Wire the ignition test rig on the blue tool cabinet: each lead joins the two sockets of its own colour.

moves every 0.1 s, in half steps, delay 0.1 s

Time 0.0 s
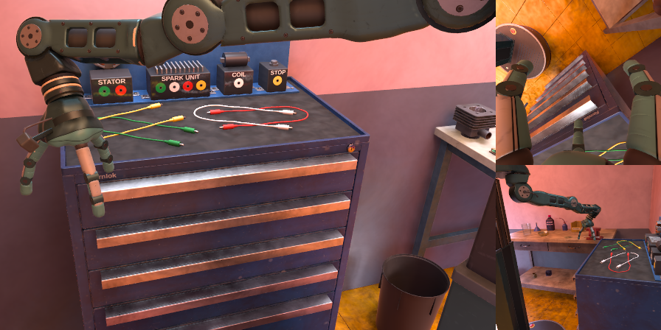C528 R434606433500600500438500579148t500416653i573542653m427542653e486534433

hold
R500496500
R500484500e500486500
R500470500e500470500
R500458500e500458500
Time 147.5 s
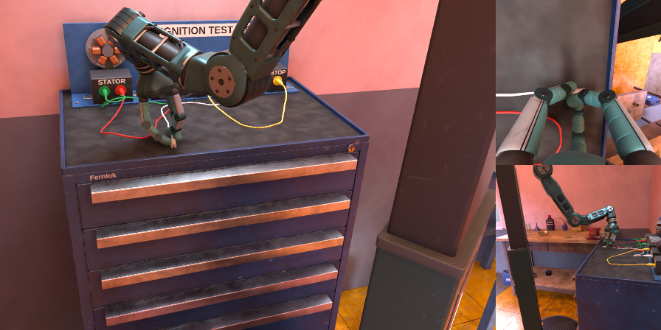C528 R467608492530593478480483403010t500490654i491495634m483510652e500560450

Rt500490498m496502498
R500498500499498502500t500490498m500500499
R498492499t500494501m505497501
R498492499t500499502m505497502
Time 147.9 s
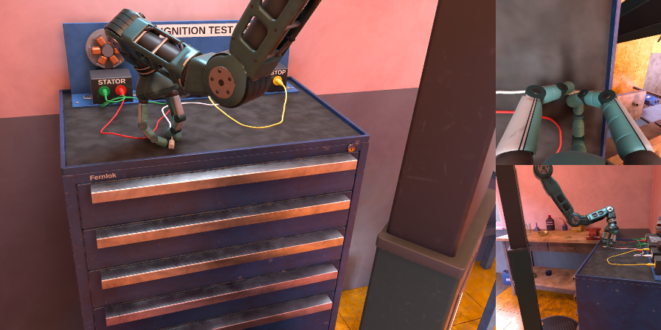C528 R467608492530593478481483403019t500481650i491495634m479512650e500560450

R498496499t500501502
Rm502499501
R499498502498502499500
R493490510495510494500m501499501
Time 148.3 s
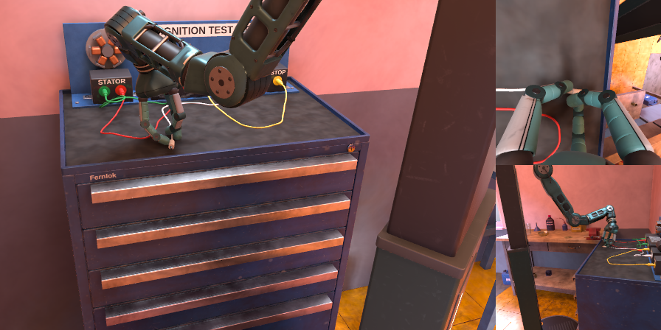C528 R467607491530593477481483403015t500482653i491495634m484509652e500560450

R487484518491518488500
R483490523488520486500
R487500520488516489500
R493500510493510492500
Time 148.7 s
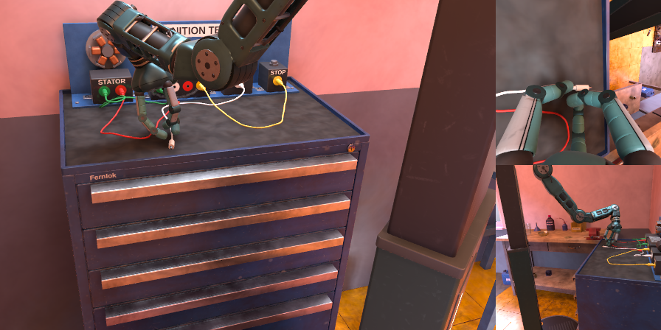C528 R464605495534588467467478408015t500482653i491495634m484509653e491551459

hold
hold
hold
hold
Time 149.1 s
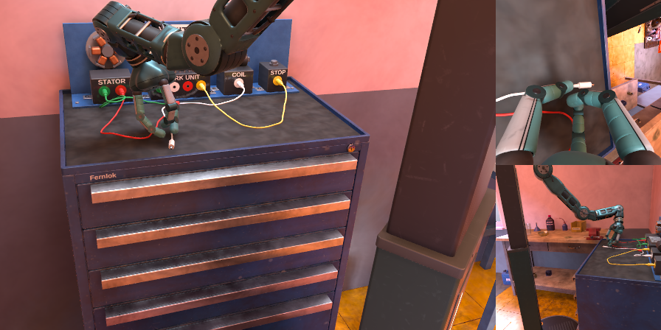C528 R464605495535586464464477410015t500482653i491495634m484509653e490550460

hold
hold
hold
hold
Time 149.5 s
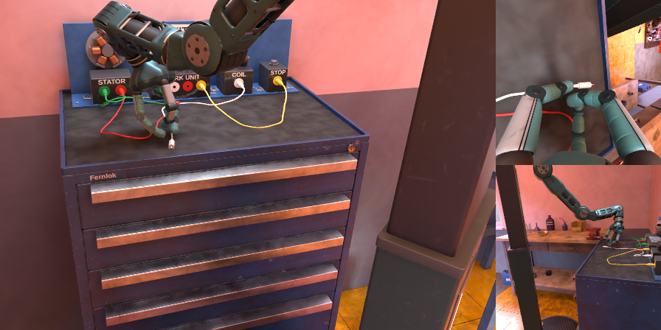C528 R464605496535587464464477409015t500482653i491495634m484509653e490550460

R504500495500508500500
R507502490500516500500
R508506489500522500500
R507508490500524500500
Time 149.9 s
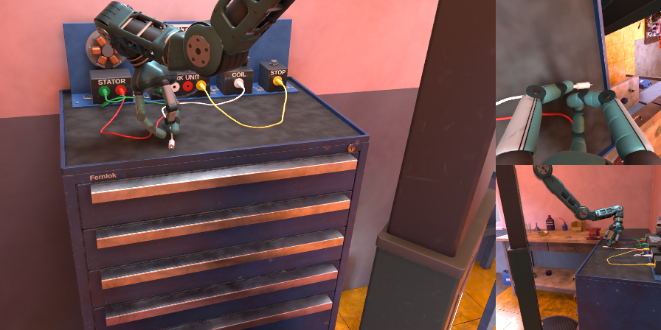C528 R465605494532587462457477413015t500482653i491495634m485509653e491551460

R505510494500522500500
R502510497500518500500
R503510500500512500500
R500510500
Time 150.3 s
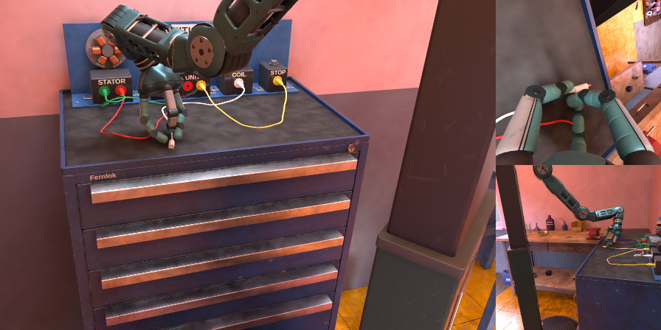C528 R465608493526587457444477420015t500482653i491495634m485509653e492551461

R500508500
R498508499
Rt500500501m499501500
Rm498501501
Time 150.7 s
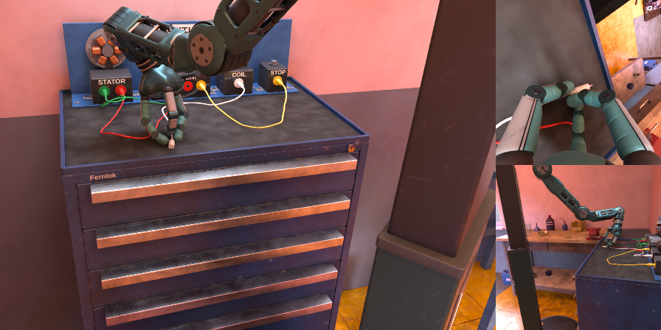C528 R466608493525587457443477421013t500484652i491495634m485508652e491550462

Rm497502501
Rm496502502
Rt500511499m507496500
Rt500520493m516491491
Rt500517493m514492491
Rt500511495m508495494
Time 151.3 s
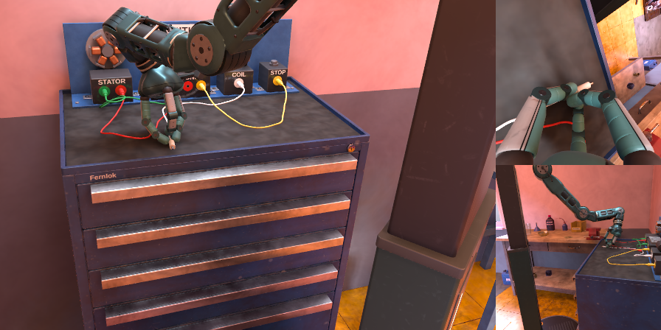C528 R465609493525587457443477421003t500493651i491495634m491505651e491551462

Rt500509495m505497496
Rm505497497
hold
Rt499508496m506498498
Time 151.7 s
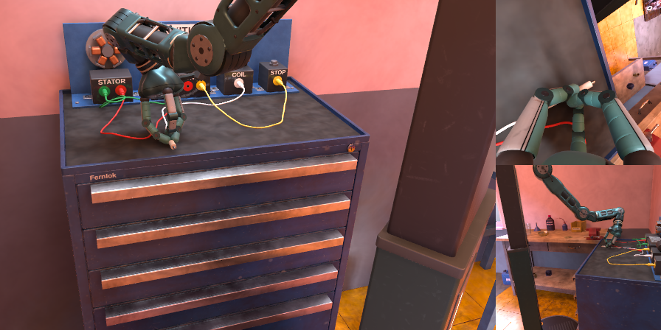C528 R465609493525587457444477421003t500493651i491495633m490506650e491551461

Rt499508496m506498498
Rt499508496m506499498
hold
hold
R500494500505496504500
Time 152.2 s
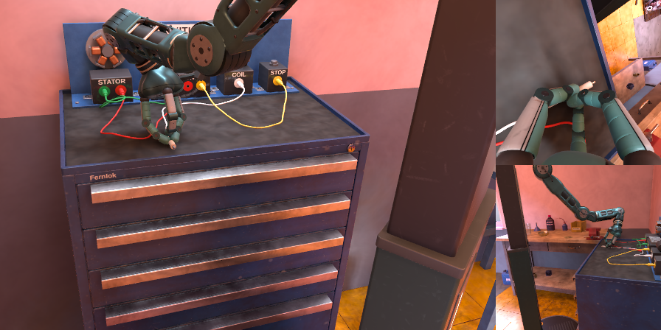C528 R465609493525587457444477421003t500493651i491495633m490506651e491551461

R503486500510492510500
R503478500517490517500
R506474499525494523500
R510468503530504530500
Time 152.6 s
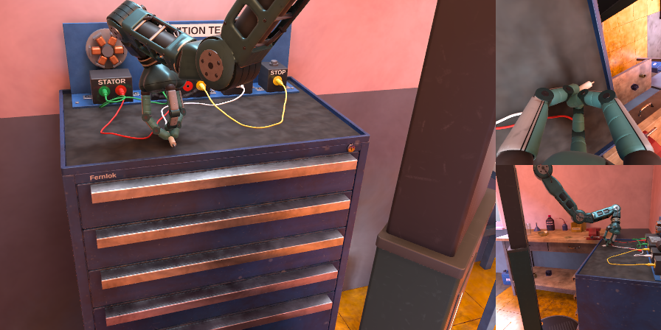C528 R466605493516594470451481415003t500493651i491495633m490506651e499558455

R514466505531516535500
R514470508527528537500
R516476509520536537500
R516484512513542537500
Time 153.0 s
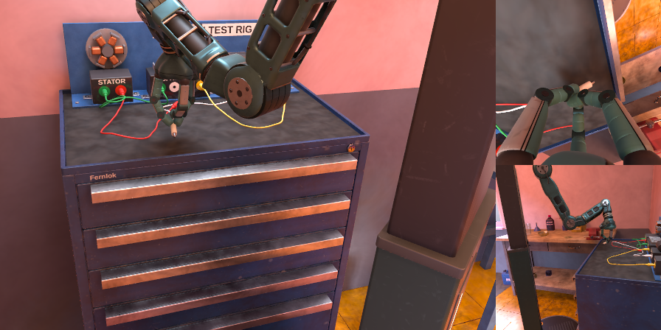C528 R468599495486598490440483422003t500493651i491495633m490506651e511565447

R515488514508544536500
R515492514504546535500
R513494512501546533500
R512494514498546533500
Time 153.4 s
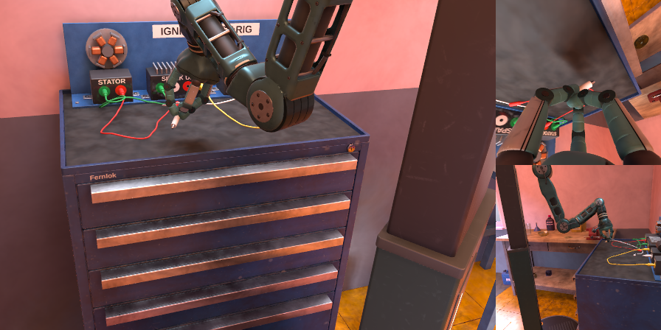C528 R470596498459591504423468445003t500493651i491495633m490506651e520568442

R510496513493546532500
R509498514491546533500
R508498513488546533500
R508498513486546532500
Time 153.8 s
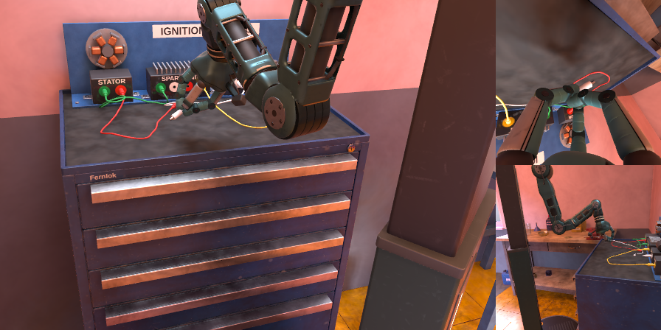C528 R472595502441579516420445477003t500493651i491495633m490506651e525569439

R506500515485546531500
R506500515482546531500
R505500514482546531500
R504500515479546529500
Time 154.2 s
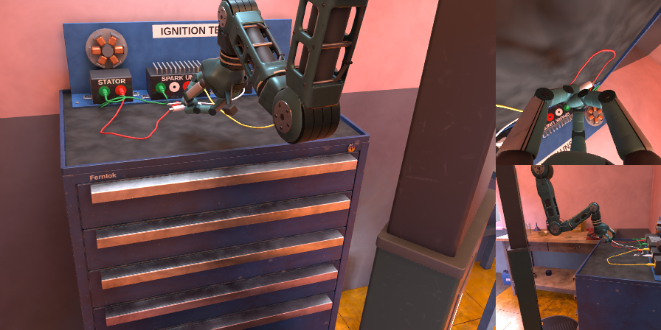C528 R473595505431566530434426511003t500493651i491495633m490506651e529570436

R503500517477546528500
R501498518475544527500
R501500518472544524500
R500500520471544523500
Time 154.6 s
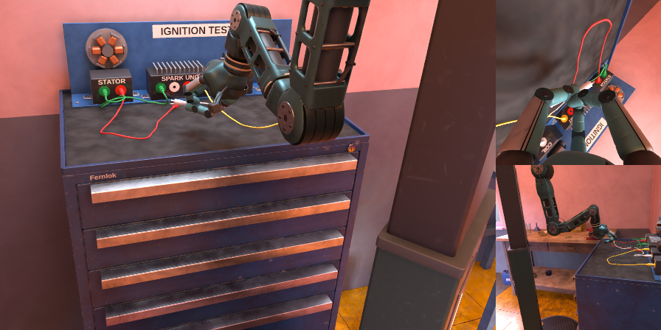C528 R473595509431559542459421545003t500493651i491495633m490506651e530570436

R499498522469544522500
R498498523466544519500
R497498525464544518500
R496498529464542515500
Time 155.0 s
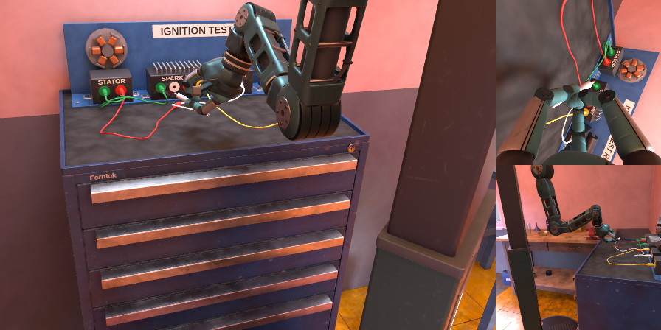C528 R473594514437561549490432573003t500493651i491495633m490506651e529569441

R495498534463542513500
R490498537462542507500
R487498540460542503500
R485498546460542497500
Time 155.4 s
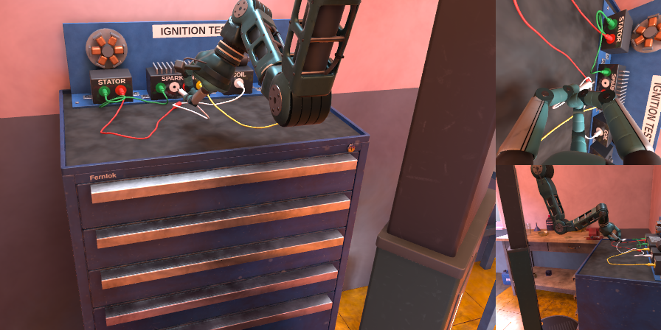C528 R471594522449571548520455587003t500493651i491495633m490506651e525566451

R482500551462542491500
R477502558462540484500
R475504561463536480500
R472510564475536487500
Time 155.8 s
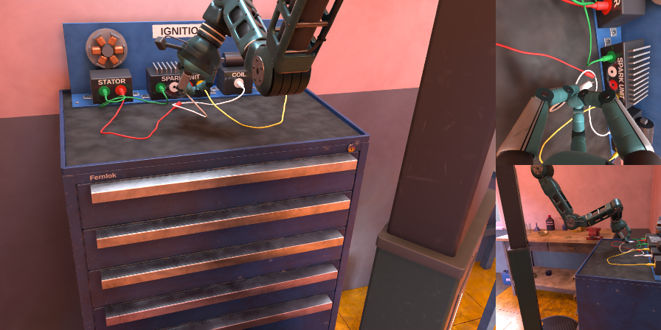C528 R467595535471588537543478587003t500493651i491495633m490506651e516557470

R474518563492534494500
R479524549498520499500
R486524532
R496516515
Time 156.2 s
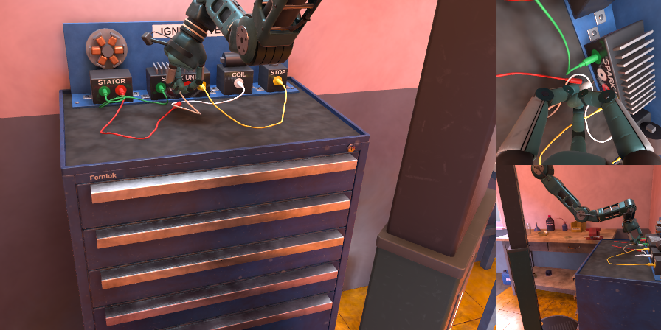C528 R462600546479591536556481580003t500493651i491495633m490506651e511549479

R499506504
hold
hold
Rt500511493m511494495
Rt500519486m516491489
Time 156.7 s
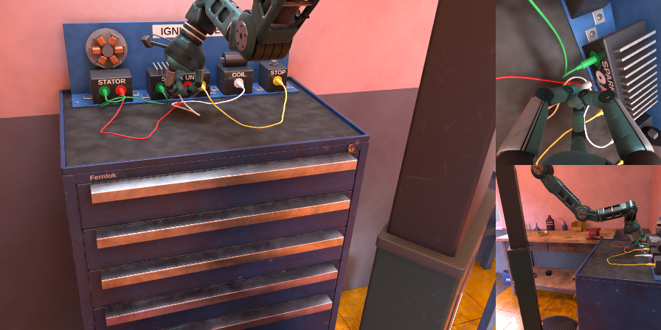C528 R462601546479591537556480580003t500493651i491495633m490506651e511549479

Rt500519487
Rm514492490
hold
hold
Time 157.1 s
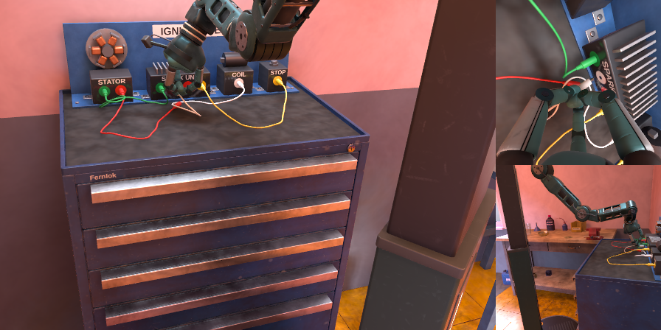C528 R462601546479591537556480580000t500495650i490494632m492504650e511549479

hold
Rm514492490
hold
hold
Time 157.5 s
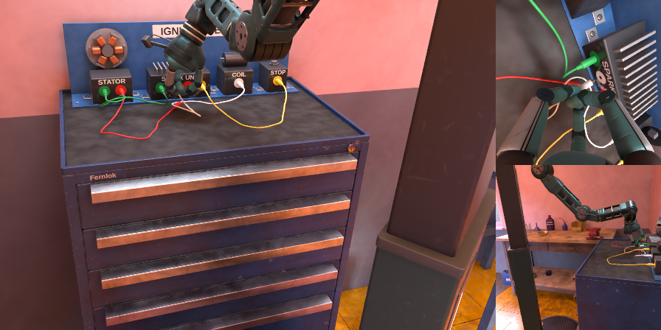C528 R462601546479591537556480580001t500495650i490494632m492505650e511549479

hold
hold
hold
hold
hold
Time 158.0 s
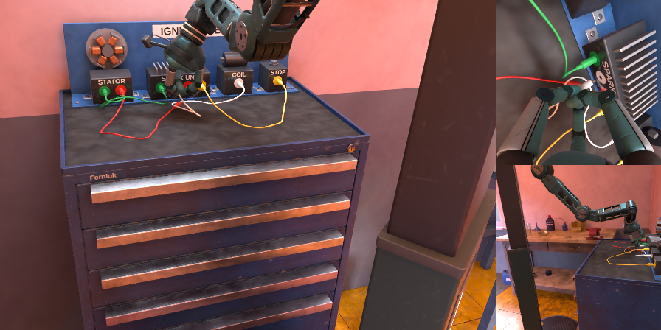C528 R462601546479591537556480580001t500495650i490494632m492505650e511549479

hold
hold
hold
hold
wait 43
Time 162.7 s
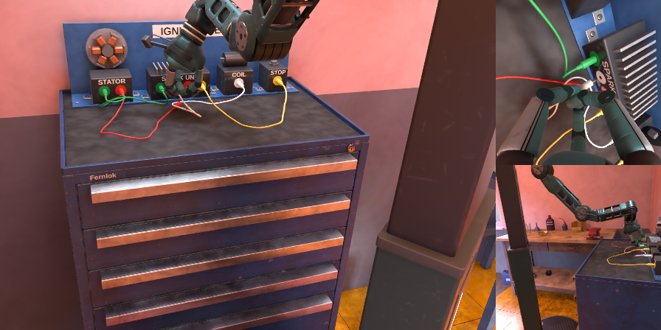C528 R462601546479591537556480580001t500495650i490494632m492505650e511549479

hold
hold
hold
hold
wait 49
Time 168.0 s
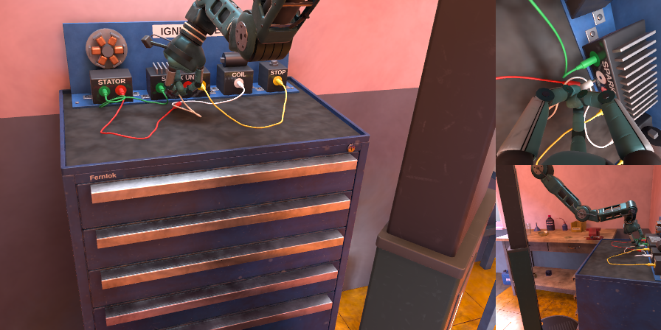C528 R462601546479591537556480580001t500496650i490494632m492505650e511549479

hold
R498500506497506498500
R496498509494510498500
hold
R499500502498502499500
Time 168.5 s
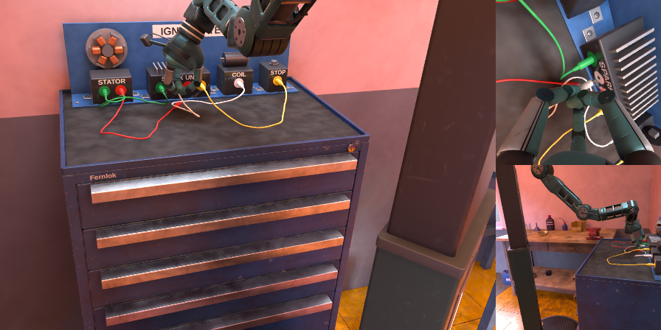C528 R462600547481592535559482578001t500496650i490494632m492505650e510547480

hold
hold
hold
hold
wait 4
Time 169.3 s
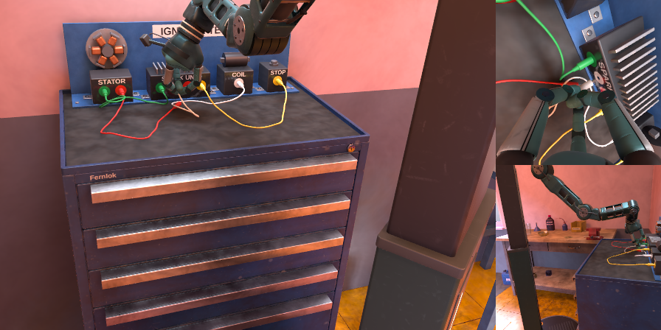C528 R462601547482592535560482578001t500496650i490494632m492505650e510547481

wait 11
R499500502
R498500506
R496498509
R497498510
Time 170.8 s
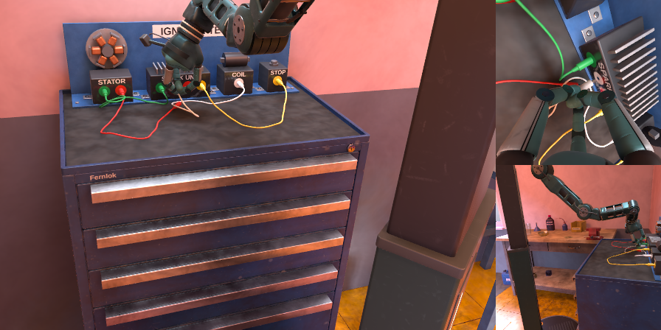C528 R462601548482592535559482578001t500496650i490494632m492505650e509546482

R497500510
R496500512
R495496514
R495496516
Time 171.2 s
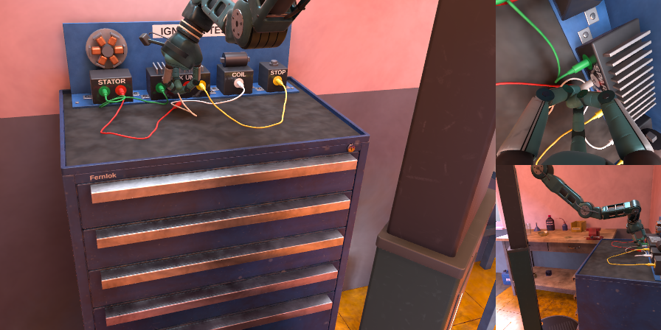C528 R461601550482592534559482578001t500496650i490494632m492505650e508543484

R493496520
R491498523
R491498526
R490498527
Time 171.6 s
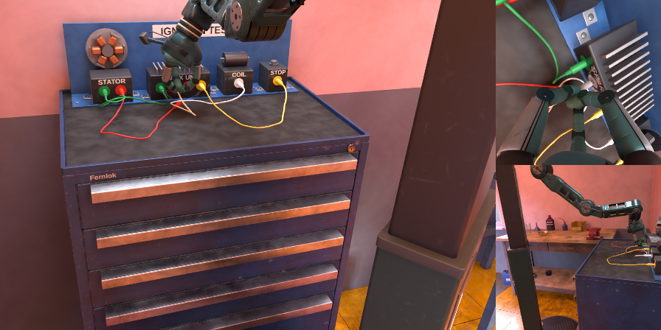C528 R461600551483592534559482578001t500495650i490494632m491505650e507540486

R490498527
hold
hold
hold
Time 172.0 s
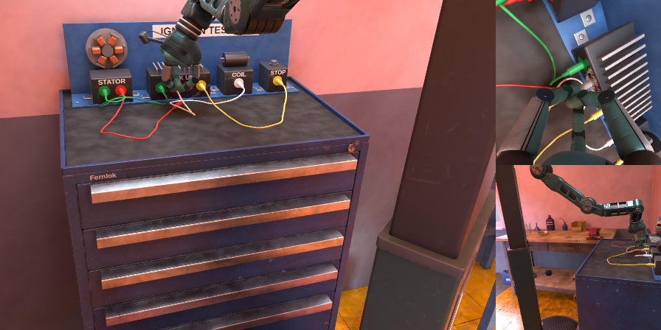C528 R460600552483593533559483579002t500495650i490494632m491505650e507539487

R494500518
R496500512
R498500509
R498500506
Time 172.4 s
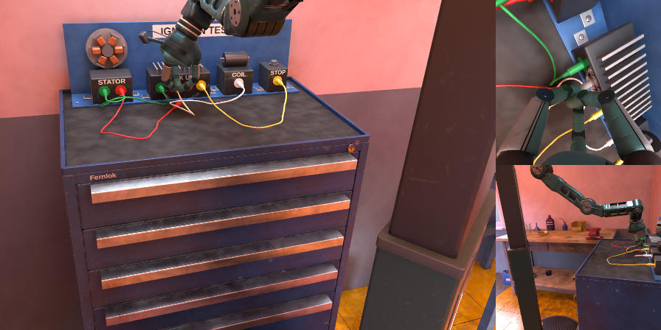C528 R460600552482592534559482578002t500495650i490494632m491505650e507541486

hold
hold
Rt500500498m499501498
Rt500489499m492504499
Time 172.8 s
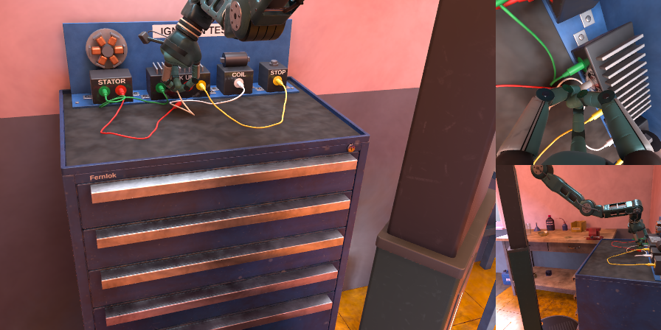C528 R460600552482592535560482578002t500495650i490494632m491505649e508541485

Rt500488500
R500500503t500487500m492505499
Rt500493501m496503502
Rt500500501m499500503
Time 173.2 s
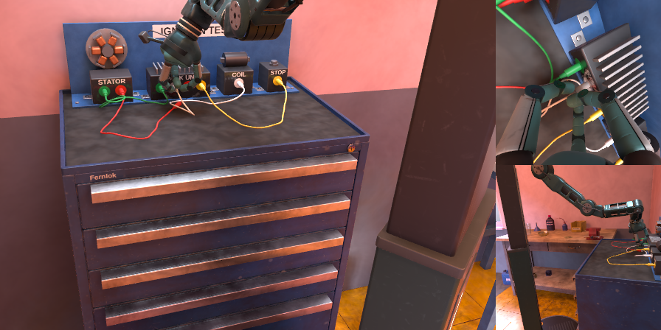C528 R460600553482592535560482578016t500481649i490494633m483510648e508541486

Rt500505500m503498503
Rm502499502
hold
Rm500500501
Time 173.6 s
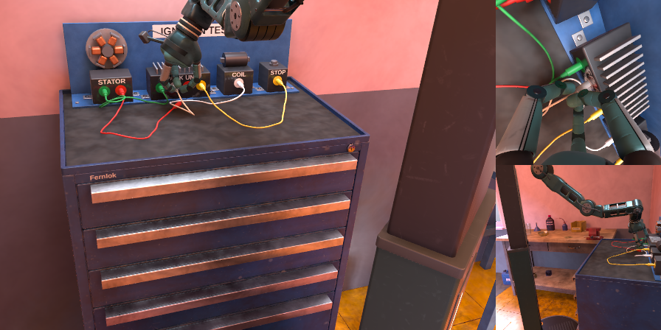C528 R460600552482592535560482578012t500486649i490494633m484509652e508541485

Rt500499502
Rt500496503
R501496498i523513518m501499500
R502482494i524514518
R504468488i521512515
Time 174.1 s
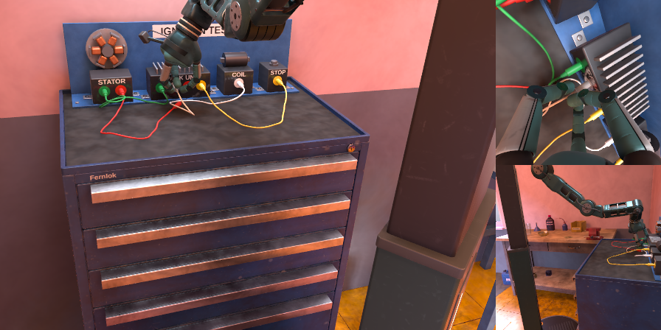C528 R460599552482592535560482578007t500483652i500500643m484509652e508542485

R501466486508488496500
R494472485514472491500i504502502
R482484484522456484500
R475496484529444481500
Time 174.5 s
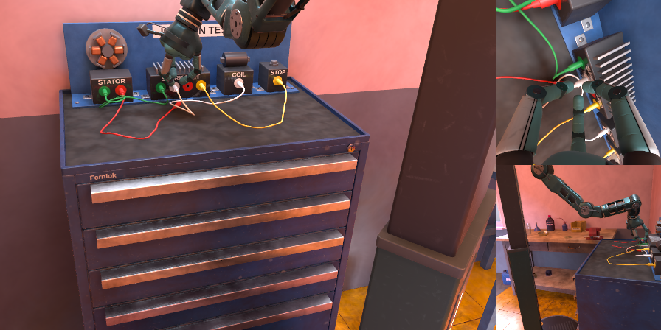C528 R460593549481590540547473584018t500483652i514508652m485509652e506544482

R473502483531438478500
R473504483529438477500
R475504484528438476500
R477504483528436476500
